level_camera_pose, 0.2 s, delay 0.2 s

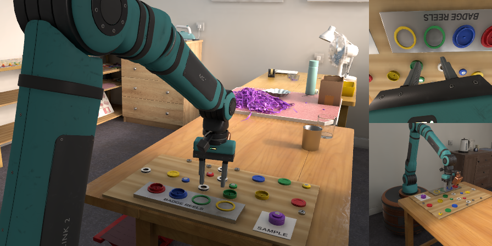R 92 449 937, -1 100 0, -97 -1 22, 49. Camera 508, 1 29 96, 100 -3 0
R523612484499600500403499522049

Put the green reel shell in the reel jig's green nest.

R536618486500600500403500522049
